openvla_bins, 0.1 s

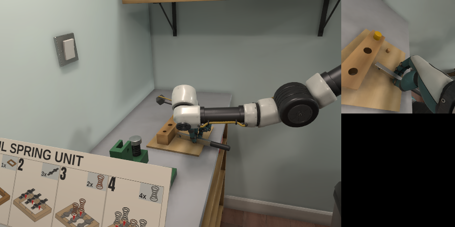R 93 90 973, 5 91 42, 53 -38 76, 7, tips 15 35 124, 24 57 125, 7 57 125, -10 41 57, -21 41 52. Base. Camera 518, -4 -91 -42

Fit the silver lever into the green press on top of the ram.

128 119 125 128 128 128 0 128 128 128 128 128 128 128 128 128 128 129 127 128 129 127 128 128 128
